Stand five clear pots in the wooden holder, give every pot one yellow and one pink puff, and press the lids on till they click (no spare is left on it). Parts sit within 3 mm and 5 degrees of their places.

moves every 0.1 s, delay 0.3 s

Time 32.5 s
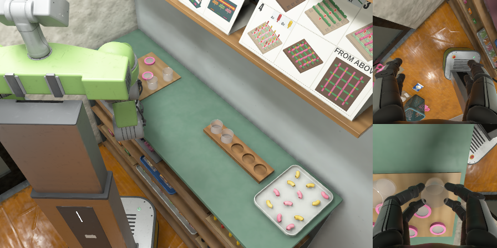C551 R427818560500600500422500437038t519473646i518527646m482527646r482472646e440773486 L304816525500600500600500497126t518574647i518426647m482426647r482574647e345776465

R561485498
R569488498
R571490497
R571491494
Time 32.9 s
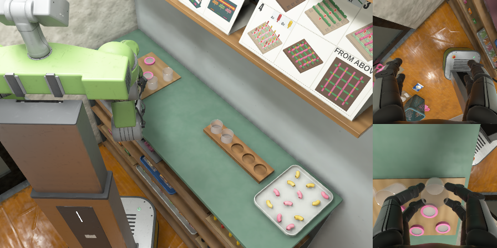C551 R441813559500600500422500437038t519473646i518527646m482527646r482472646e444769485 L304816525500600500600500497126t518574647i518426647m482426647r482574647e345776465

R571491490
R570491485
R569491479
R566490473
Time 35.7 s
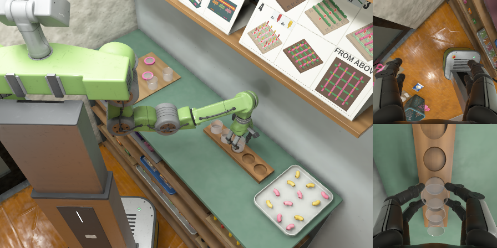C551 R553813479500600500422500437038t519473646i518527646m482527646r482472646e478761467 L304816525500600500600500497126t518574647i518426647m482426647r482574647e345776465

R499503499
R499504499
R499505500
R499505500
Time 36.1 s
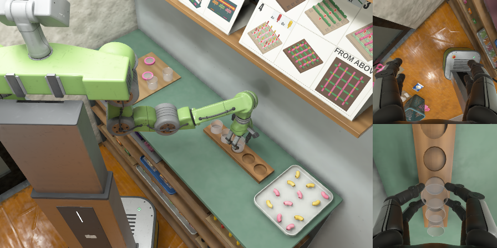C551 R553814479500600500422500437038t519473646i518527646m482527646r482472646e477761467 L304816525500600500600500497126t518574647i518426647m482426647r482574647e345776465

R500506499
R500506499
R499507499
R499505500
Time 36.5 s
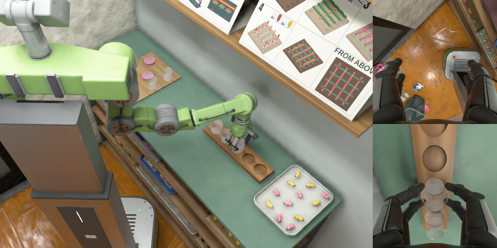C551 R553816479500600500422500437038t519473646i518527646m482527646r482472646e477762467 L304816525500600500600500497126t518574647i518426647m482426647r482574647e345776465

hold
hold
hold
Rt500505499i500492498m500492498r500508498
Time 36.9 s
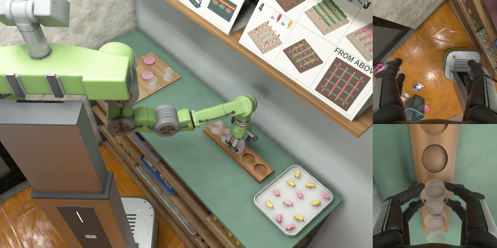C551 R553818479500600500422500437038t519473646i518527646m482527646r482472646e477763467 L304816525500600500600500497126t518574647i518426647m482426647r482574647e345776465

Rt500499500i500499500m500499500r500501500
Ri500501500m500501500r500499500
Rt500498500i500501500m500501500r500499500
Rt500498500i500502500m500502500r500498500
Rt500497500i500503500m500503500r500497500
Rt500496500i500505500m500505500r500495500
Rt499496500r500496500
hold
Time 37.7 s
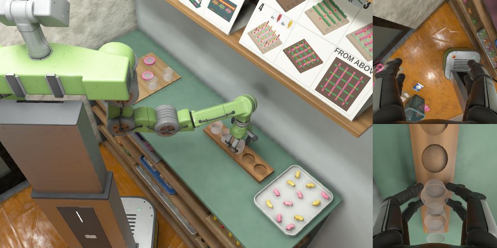C551 R553819479500600500422500437044t519470646i518530646m482530646r482469646e477763467 L304816525500600500600500497126t518574647i518426647m482426647r482574647e345776465

Rt499498501
R498492500t500498501i500502501m500503501r500498501
R496480503
R489474511t500499500
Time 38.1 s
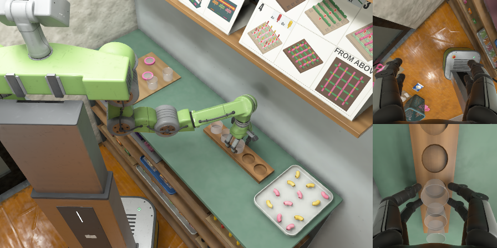C551 R553819479500600500422500437052t518466646i518534646m482534646r482466646e477763467 L304816525500600500600500497126t518574647i518426647m482426647r482574647e345776465

R479476522
R468484534
R460492544
R455498549
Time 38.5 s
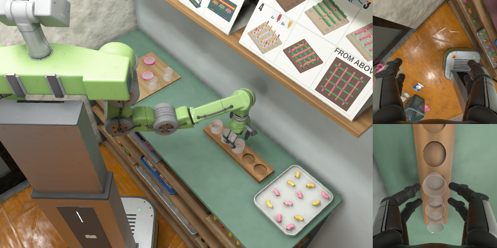C551 R549810484501600500422500437055t518464647i518536647m482536647r482464647e474760468 L304816525500600500600500497126t518574647i518426647m482426647r482574647e345776465

R454500550
R453500550
R453500550
R453500549
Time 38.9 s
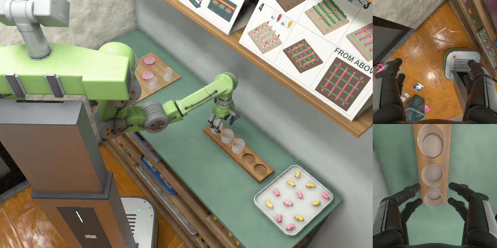C551 R531808504501600499422500437056t518464647i518536647m482536647r482464647e463762471 L304816525500600500600500497126t518574647i518426647m482426647r482574647e345776465

R452501548
R451500548
R451500548
R451500548
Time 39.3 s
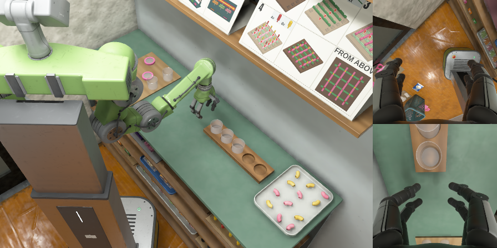C551 R512808525501600499422500437056t518464647i518536647m482536647r482464647e457764474 L304816525500600500600500497126t518574647i518426647m482426647r482574647e345776465

R451500547
R450500547e495498522
R450500547
R450499546
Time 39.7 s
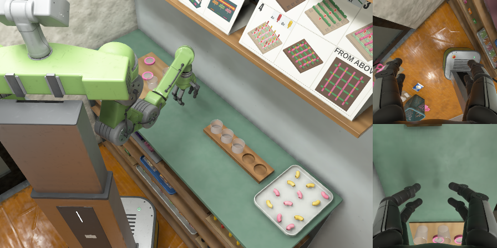C551 R491808545501600499422500437056t518464647i518536647m482536647r482464647e454765481 L304816525500600500600500497126t518574647i518426647m482426647r482574647e345776465

R449499545
R451499543
R455499540
R463499533
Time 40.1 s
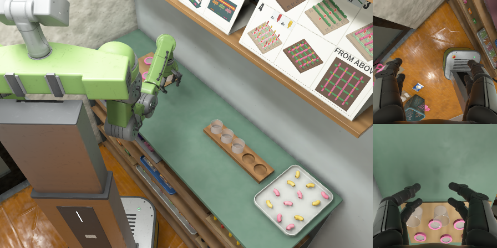C551 R471808565501600499422500437056t518464647i518536647m482536647r482464647e452764493 L304816525500600500600500497126t518574647i518426647m482426647r482574647e345776465

R473499524
R483499514
hold
R499500500
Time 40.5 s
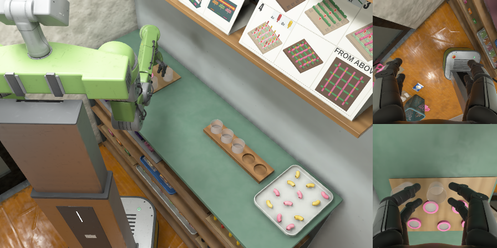C551 R455808579501600499422500437056t518464647i518536647m482536647r482464647e448762505 L304816526500600500600500497126t518574647i518426647m482426647r482574647e345776465

hold
hold
R500510499
R500520499t500503500i500497500m500497500r500503500
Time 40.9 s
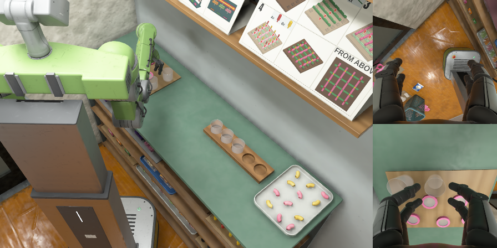C551 R453808580500600500422500437056t518464647i518536647m482536647r482464647e447763506 L304816525500600500600500497126t518574647i518426647m482426647r482574647e345776464

R500523499t500508500i500491500m500491500r500509500
R500519499t500512500i500488500m500488500r500512500
R500513499t500502499i500496499m500496499r500504499
R500506499501501500500t500506499i500491498m500491498r500509498
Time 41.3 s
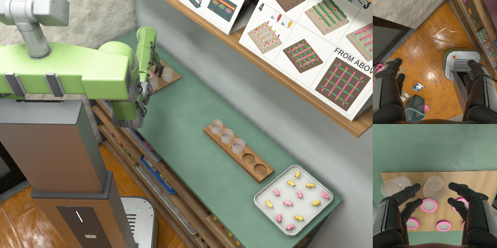C551 R453815581500600499422500437050t518467647i518533647m482534647r482466647e447766505 L304816525500600500600500497126t518574647i518426647m482426647r482574647e345776465

Rt500509497i500485495m500485495r500514495
Rt500512497i500483495m500483495r500517495
Rm500485496
Ri500485496
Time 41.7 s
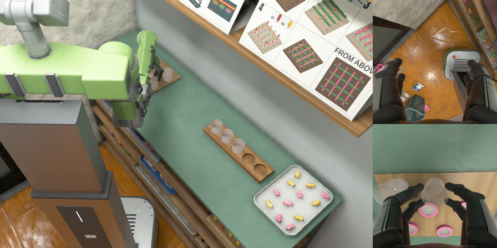C551 R453818580500600500422500438038t518473646i518527646m482527646r482472646e447767505 L304816525500600500600500497126t518574647i518426647m482426647r482574647e345776465

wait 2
R510493492
R522486485
R538482474
R550483465
R557486460
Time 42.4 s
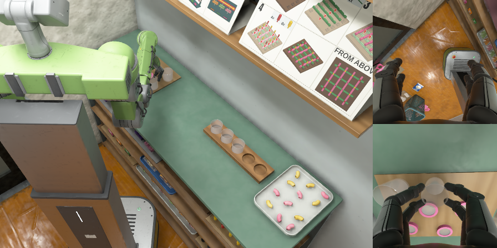C551 R456816579500600500422500438038t519473646i518527646m482527646r482473646e448767502 L304816526500600500600500497126t518574647i518426647m482426647r482574647e345776465

R559489460
R559491459
R558492458
R556492456
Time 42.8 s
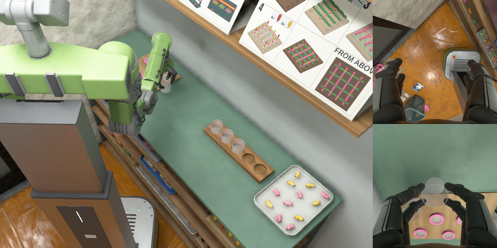C551 R476810565500600501422500438038t519473646i518527646m482527646r482473646e454766492 L304816525500600500600500497126t518574647i518426647m482426647r482574647e345776465

R555491454
R554490452
R553490450
R551491449
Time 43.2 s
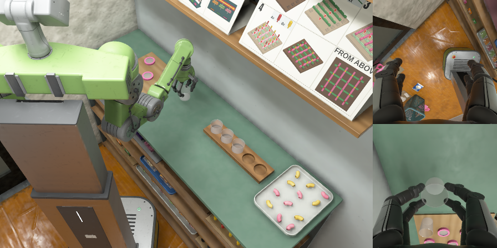C551 R500807547500600501422500438038t519473646i518527646m482527646r482473646e460764484 L304816526500600500600500497126t518574647i518426647m482426647r482574647e345776465

R549491447
R546491445
R544490444
R542490442
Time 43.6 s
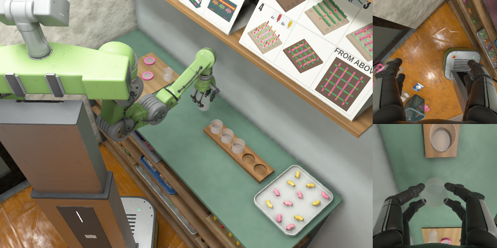C551 R522803527499600501422500438038t519473646i518527646m482527646r482473646e466760478 L304816525500600500600500497126t518574647i518426647m482426647r482574647e345776465

R540490440
R539491439
R538491439
R536491441
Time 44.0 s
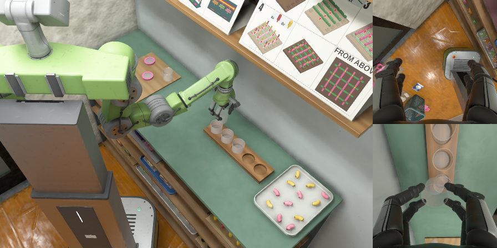C551 R540800503499600501422500438038t519473646i518527646m482527646r482473646e473756473 L304816525500600500600500497126t518574647i518426647m482426647r482574647e345776465

R533492446
R526497457
R519505468
R512522479e507506493
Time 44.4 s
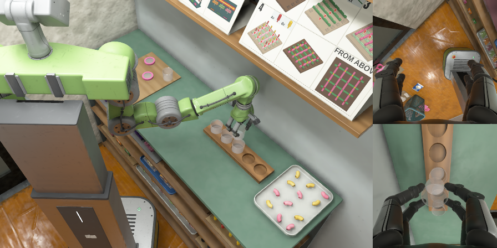C551 R556797479499600501422500438038t519473646i518527646m482527646r482473646e483751467 L304816525500600500600500497126t518574647i518426647m482426647r482574647e345776465

R506537488
R502537494
R500528498
R499515500
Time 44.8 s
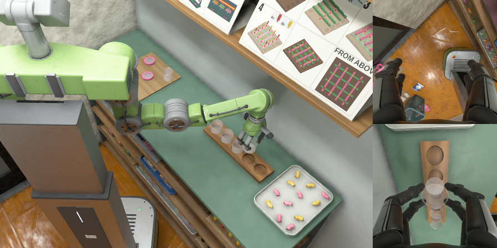C551 R563803467499600500422500438038t519473646i518527646m482527646r482473646e488753463 L304816525500600500600500497126t518574647i518426647m482426647r482574647e345776465

hold
hold
R499499499
hold
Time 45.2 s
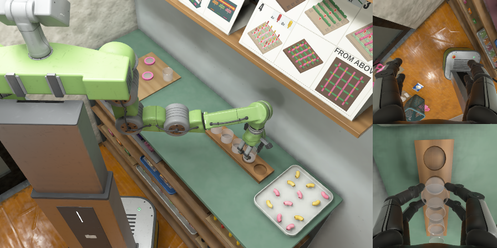C551 R564813466500600500422500438038t519473646i518527646m482527646r482473646e487757463 L304816525500600500600500497126t518574647i518426647m482426647r482574647e345776465

R499501499
R500503499
R500504499
R499505500
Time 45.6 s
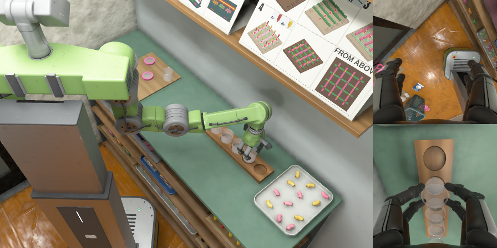C551 R564813466500600500422500438038t519473646i518527646m482527646r482473646e487758463 L304816525500600500600500497126t518574647i518426647m482426647r482574647e345776465

R499506500
R499507500
R499506499
R499505499
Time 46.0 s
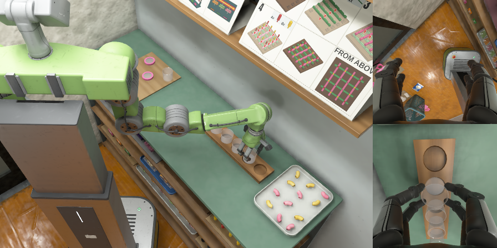C551 R564816466500600500422500438038t519473646i518527646m482527646r482473646e487759463 L304816525500600500600500497126t518574647i518426647m482426647r482574647e345776465

R499503499
hold
hold
R499500500t500505499i500492499m500493499r500508499
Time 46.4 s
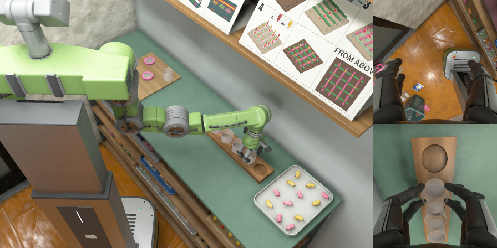C551 R564818466500600500422500438037t519473646i518527646m482527646r482473646e487760463 L304816525500600500600500497126t518574647i518426647m482426647r482574647e345776465

Rt500501500i500499500m500499500r500501500
Rt500499500i500501500m500501500r500499500
Rt500498500i500501500m500501500r500499500
Rt500498500i500502500m500502500r500498500
Rt500497500i500503500m500503500r500497500
Rt500495500i500506500m500506500r500494500
Rm500505500r500495500
Rm500503500r500497500
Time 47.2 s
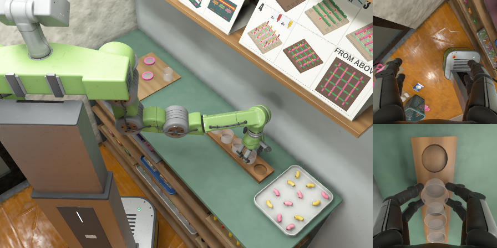C551 R564818466500600500422500438044t519470646i518530646m482530646r482470646e487760463 L304816525500600500600500497126t518574647i518426647m482426647r482574647e345776465

Ri500501500
R498492501t500498500i500502500m500502500r500498500
R496480504
R490474513
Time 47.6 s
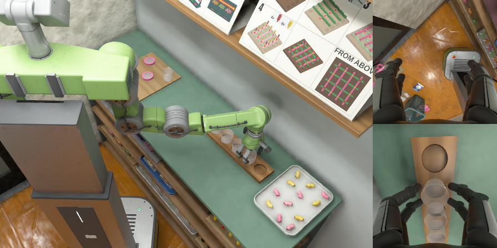C551 R564818466500600500422500438052t519466646i518534646m482534646r482466646e487760463 L304816525500600500600500497126t518574647i518426647m482426647r482574647e345776465

R481476525
R471484538
R464492548
R461498554
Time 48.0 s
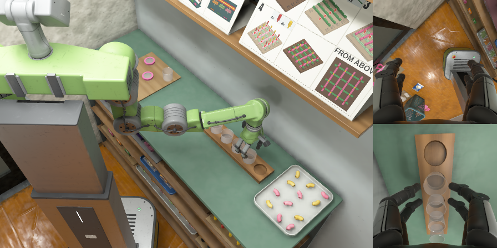C551 R560810471501600500422501438055t519465646i518536646m482536646r482464646e483757465 L304816525500600500600500497126t518574647i518426647m482426647r482574647e345776465

R459500556
R459500556
R459500556
R459500556
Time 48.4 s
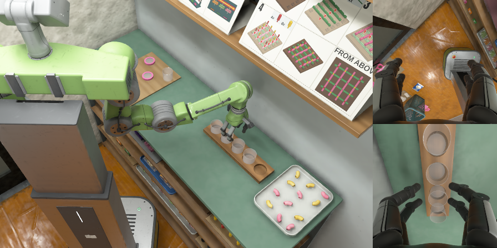C551 R545808493501600500422500438055t519464646i518536646m482536646r482464646e472760471 L304816525500600500600500497126t518574647i518426647m482426647r482574647e345776465

R459501556
R459500556
R460500556
R460500556
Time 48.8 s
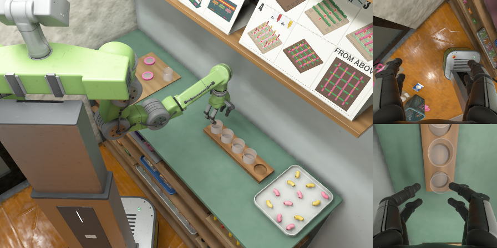C551 R528808517501600499422500438055t519464646i518536646m482536646r482464646e465762476 L304816525500600500600500497126t518574647i518426647m482426647r482574647e345776465

R459500556
R459500556
R460500556
R460500555
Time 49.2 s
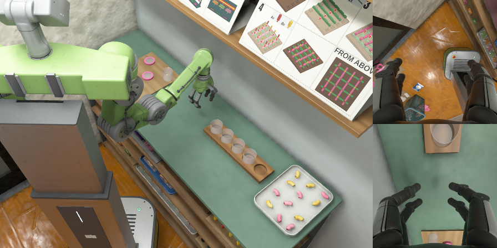C551 R511808541501600499422500438055t519464646i518536646m482536646r482464646e462763484 L304816525500600500600500497126t518574647i518426647m482426647r482574647e345776465

R459499555
R459499556
R459499556
R461499554
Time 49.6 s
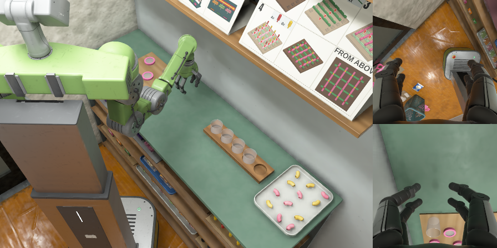C551 R495808564500600499422500438055t519464646i518536646m482536646r482464646e461762497 L304816525500600500600500497126t518574647i518426647m482426647r482574647e345776465

R464499549
R470499540
R478499529
R486498518
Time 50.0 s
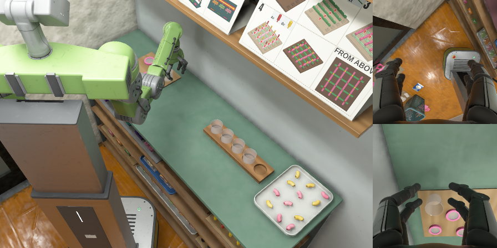C551 R479808587500600499422499438055t519464646i518536646m482536646r482464646e458758514 L304816526500600500600500497126t518574647i518426647m482426647r482574647e345776465

hold
hold
hold
hold
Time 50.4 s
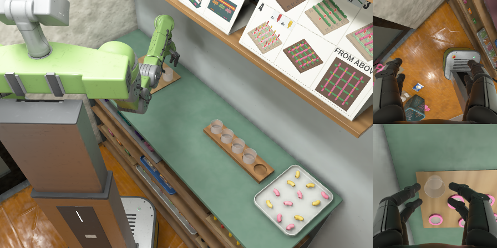C551 R472808596500600499422500438055t519464646i518536646m482536646r482464646e456755521 L304816525500600500600500497126t518574647i518426647m482426647r482574647e345776464

R500511500
R500521500t500502500i500497500m500498500r500502500
R500523499t500508500i500492500m500492500r500508500
R500518499t500511500i500488500m500488500r500512500
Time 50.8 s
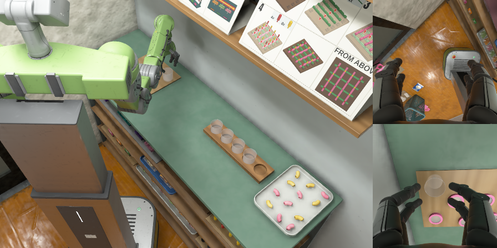C551 R472810596500600500422500438055t519464646i518536646m482536646r482464646e456756521 L304816525500600500600500497126t518574647i518426647m482426647r482574647e345776464

R500512498t500510500m500489500r500511500
R500506498t500502499i500495499m500495499r500505499
Rt500505498i500490497m500490497r500509497
Rt500509497i500484495m500484495r500515495
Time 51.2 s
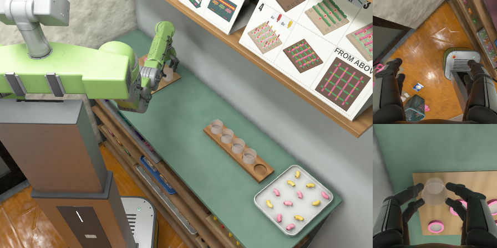C551 R472817596500600500422500438040t519473646i518528647m482528647r482472646e456759520 L304816525500600500600500497126t518574647i518426647m482426647r482574647e345776465

Ri500486496m500486496r500515496
hold
hold
R504491493
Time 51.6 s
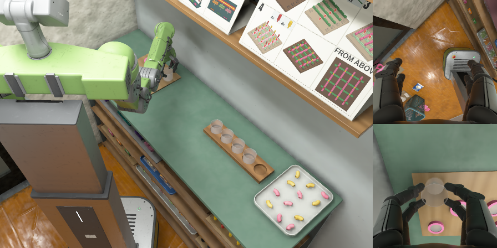C551 R472818596500600500422500438037t519473646i518527645m482527645r482472646e456759520 L304816525500600500600500497126t518574647i518426647m482426647r482574647e345776465

R510480486e503494491 Le500501500
R521474472
R529476457
R535482448
R539487445
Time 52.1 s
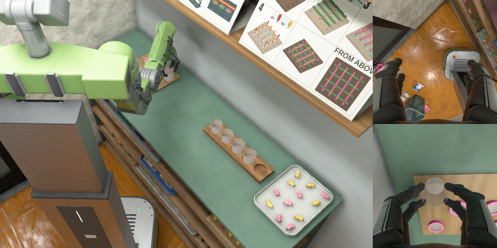C551 R475813592500600500422500438038t519473646i518527646m482527646r482472646e457759515 L304816526500600500600500497126t518574647i518426647m482426647r482574647e345776465

R540492444
R539494445
R539494445
R539494444
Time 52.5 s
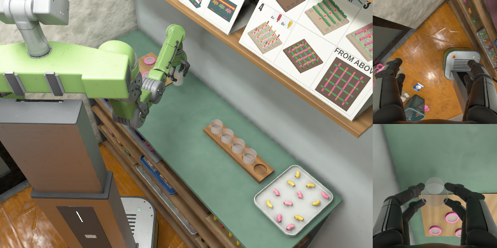C551 R490806571500600501422501438037t519473646i518527646m482527646r482472646e461761499 L304816525500600500600500497126t518574647i518426647m482426647r482574647e345776465

R540493443
R540494443
R539494444
R539494444
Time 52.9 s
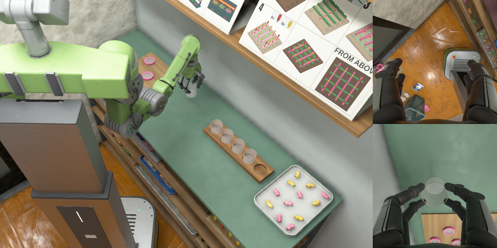C551 R506804548500600501422501438037t519473646i518527646m482527646r482472646e463761486 L304816525500600500600500497126t518574647i518426647m482426647r482574647e345776465

R539494444
R540494444
R540493443
R540493443
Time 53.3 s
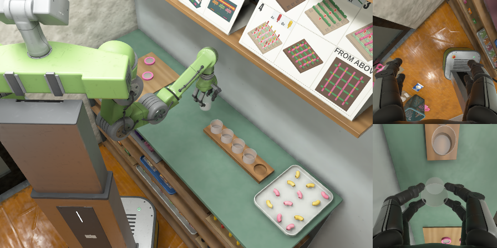C551 R523802525500600501422500438037t519473646i518527646m482527646r482472646e465759478 L304816525500600500600500497126t518574647i518426647m482426647r482574647e345776465

R539493443
R539493444
R539494444
R539494444
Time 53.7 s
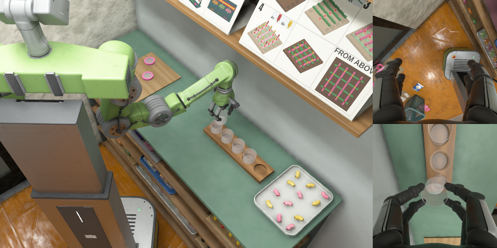C551 R539799502499600501422500438037t519473646i518527646m482527646r482472646e472756472 L304816525500600500600500497126t518574647i518426647m482426647r482574647e345776465

R539493444
R539493444
R536493448
R532494453
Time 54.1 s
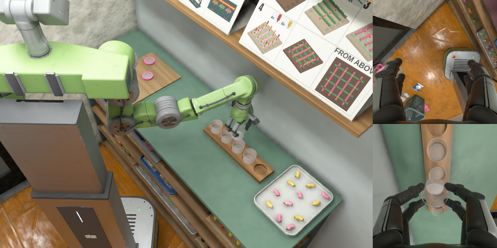C551 R556797479499600501422500438037t519473646i518527646m482527646r482472646e484751467 L304816525500600500600500497126t518574647i518426647m482426647r482574647e345776465

R524500463
R517509473
R510525483
R506537491e503515497
